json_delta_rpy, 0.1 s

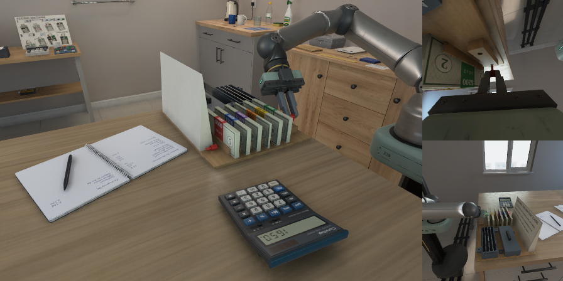R 433 -138 55, 18 75 -64, -97 24 0, 12. Base. Camera 913 376 350, -37 -79 -49, -90 44 -1

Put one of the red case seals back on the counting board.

{"arm": {"position": {"x": 0.3, "y": 0.4, "z": -3.5}, "grip": 0.00}}
